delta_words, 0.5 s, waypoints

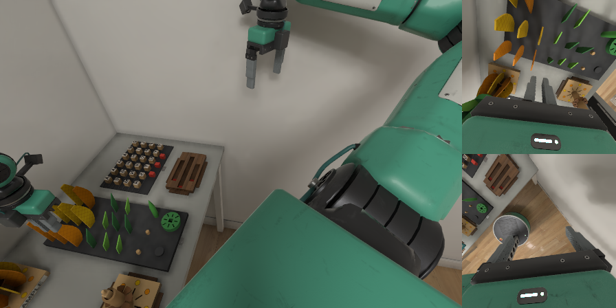R 91 252 546, 0 100 0, 67 0 74, 110. L -442 488 231, 1 100 -5, 100 -1 -6, 13. Base. Camera 654, 0 71 70, 100 0 0

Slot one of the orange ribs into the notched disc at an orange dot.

R right 0 tipaway 0 L left 18 down 14 away 23 tipaway 3 cw 7 B500500500
